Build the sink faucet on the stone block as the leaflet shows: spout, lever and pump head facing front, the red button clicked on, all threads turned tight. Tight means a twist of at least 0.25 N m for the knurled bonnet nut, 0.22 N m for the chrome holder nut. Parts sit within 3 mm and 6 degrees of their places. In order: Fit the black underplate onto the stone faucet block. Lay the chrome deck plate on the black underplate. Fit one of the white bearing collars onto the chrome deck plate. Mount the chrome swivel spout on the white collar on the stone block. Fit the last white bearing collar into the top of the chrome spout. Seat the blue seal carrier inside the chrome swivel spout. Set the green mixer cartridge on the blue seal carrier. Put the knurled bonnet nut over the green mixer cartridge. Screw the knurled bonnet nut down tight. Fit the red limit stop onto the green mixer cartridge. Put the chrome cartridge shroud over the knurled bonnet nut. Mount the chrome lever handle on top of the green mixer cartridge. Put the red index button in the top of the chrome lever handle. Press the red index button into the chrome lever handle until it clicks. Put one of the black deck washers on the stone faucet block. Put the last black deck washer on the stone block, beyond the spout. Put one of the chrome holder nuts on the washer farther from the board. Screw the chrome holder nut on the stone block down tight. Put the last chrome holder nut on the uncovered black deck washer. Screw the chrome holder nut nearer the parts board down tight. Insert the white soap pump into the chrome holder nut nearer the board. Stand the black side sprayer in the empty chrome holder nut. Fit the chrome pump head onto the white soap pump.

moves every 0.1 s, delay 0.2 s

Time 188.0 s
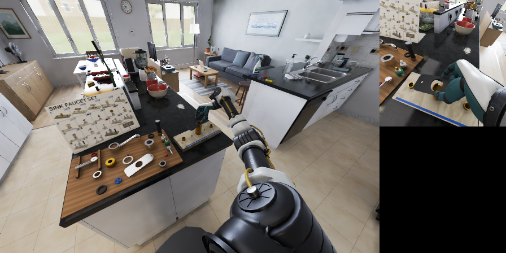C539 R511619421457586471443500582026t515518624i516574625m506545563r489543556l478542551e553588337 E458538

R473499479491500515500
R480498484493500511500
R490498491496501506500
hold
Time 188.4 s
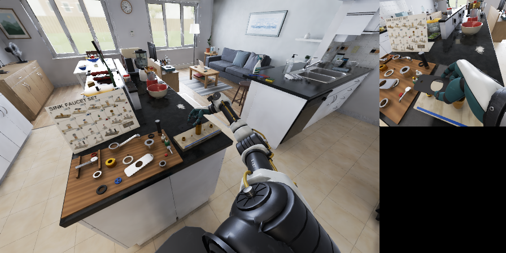C539 R500619414442571461444499583026t515518624i516574625m506545563r489543556l478542551e557591334 E458538

hold
hold
B500497500
B498490500
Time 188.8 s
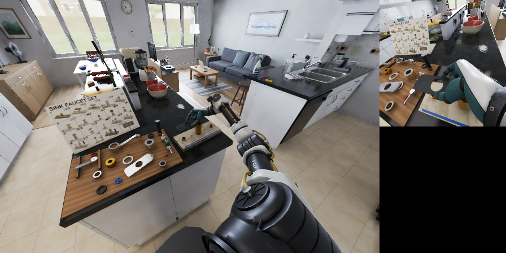C539 R498619412439568460444499583026t515518624i516574625m506545563r489543556l478542551e558592333 E458538

B496481499
B495473499
R504499500500500501500 B495468499
B495468499
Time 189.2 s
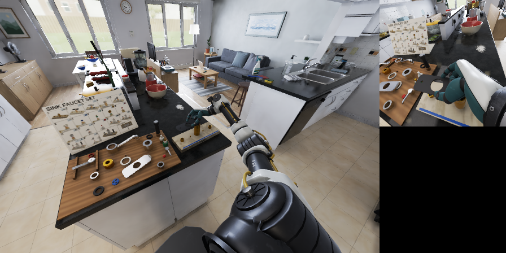C538 R499618413439568460444499583026t515518624i516574625m506545563r489543556l478542551e558592333 E458538

B495473499
B497481499
hold
hold
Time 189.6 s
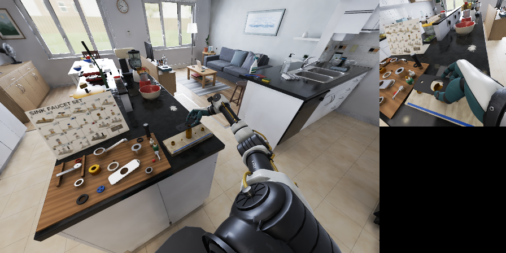C539 R497619412438567460444499583026t515518624i516574625m506545563r489543556l478542551e556592332 E458538

hold
hold
hold
hold
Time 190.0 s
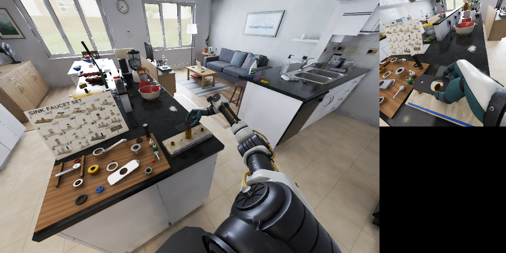C539 R498618412439568460444499583026t515518624i516574625m506545563r489543556l478542551e559592333 E458538

hold
hold
hold
R498504497500499500500
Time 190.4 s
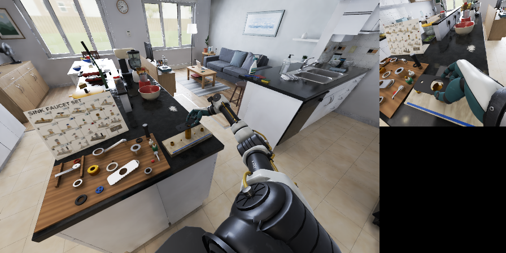C539 R498619412438568460444499583026t515518624i516574625m506545563r489543556l478542551e557592333 E458538

R499511497499499501500
R499512498
R500508498
R500504498
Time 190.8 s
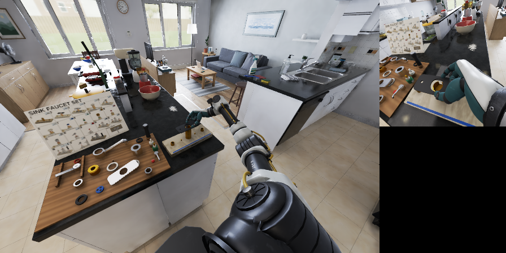C539 R498622412438567458444499583026t515518624i516574625m506545563r489543556l478542551e557592333 E458538

hold
hold
R499501498
R499500498
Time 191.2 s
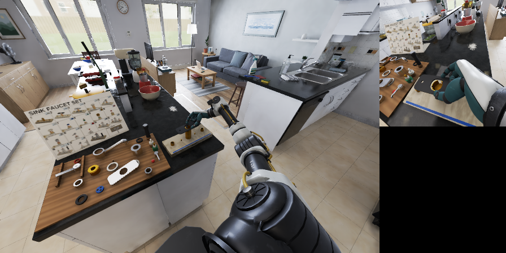C539 R498623413438567459444499583026t518518624i516574625m506545563r489543556l478542551e556593334 E458538

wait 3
R499500497
hold
R500500497
R501500498
R501500499
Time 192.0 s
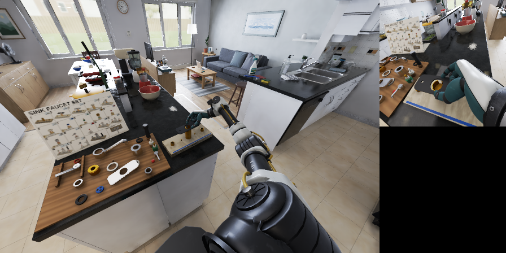C539 R498623412438567459444499583026t517518624i516574625m506545563r489543556l478542551e556593333 E458538

R500500500
R499500500
hold
R498500499
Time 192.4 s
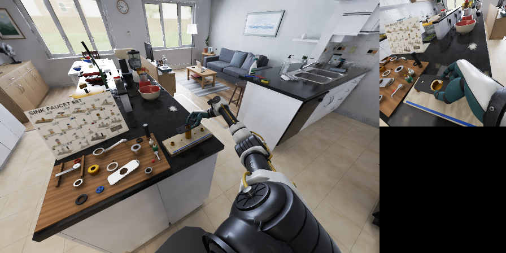C539 R498623413438567458443499582026t517518624i516573625m506545563r489543556l478542551e556593334 E458538

R498500498
R498500497
hold
R499500497
R500500497
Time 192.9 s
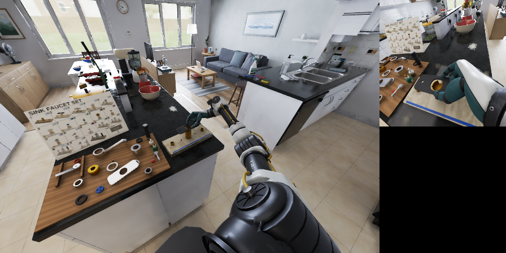C539 R498623412438567458444499583026t517518624i516573625m506545563r489543556l478542551e555593333 E458538

hold
R500499499t499508499i500494500
R499499500t499507499i500494500
Rt499507499i500493499
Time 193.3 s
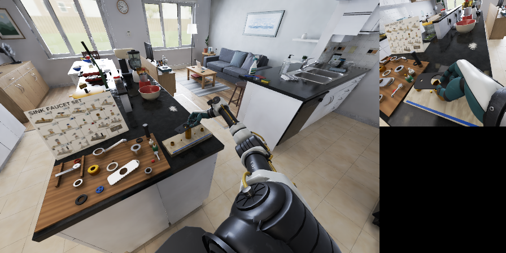C539 R498623412438567458444499583001t517535621i518557621m506545563r489543556l478542551e556593333 E458538

Rt500508498i501492498
Rt500508498i501492498
Rt500508498
Rt499509497i501491497
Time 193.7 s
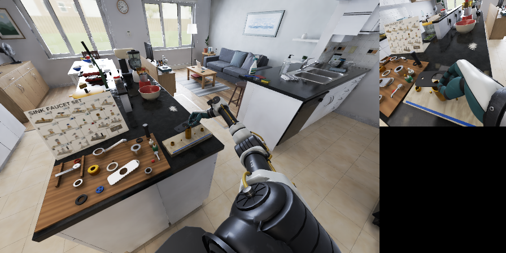C539 R498623412438567458444499583000t517540621i517552621m506545563r489543556l478542551e556593333 E458538

Rt500509497
hold
R500499497t498492503i499509503m500500502r500499502l501499502
R501499496t498497503m500499511r501497510l501497509
R502499495t498498503m500499511
R503499494t499499501i499502501
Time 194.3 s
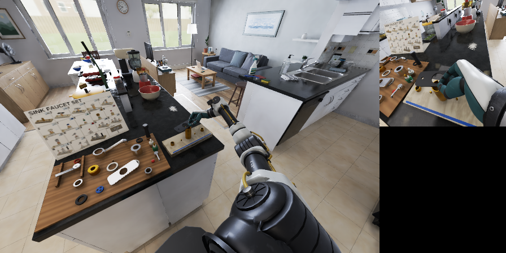C539 R498623412438567458444499583000t517540622i517552623m506545563r489543556l478542551e556593333 E458538

R503499494t500504498i501494498m500500501r500501501l501500500
R503499494t500504498i501492498m500500497r500501498l501501498
R503499495t499504499i501492498r500500497
R503499495i500495499m500500497r500500497l500500498
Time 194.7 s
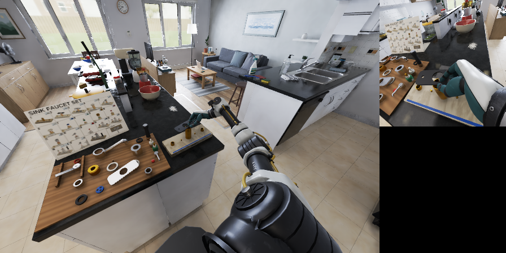C539 R499623411438567459444499583000t516540624i516559625m506543574r490540566l479539559e559593332 E458538

Rt499503499i500496499l500500498
Rt499504499i500495499m500500498r500501498
Rt500505498i501494498l500501498
Rt500506498i501493498m500501498r499501498
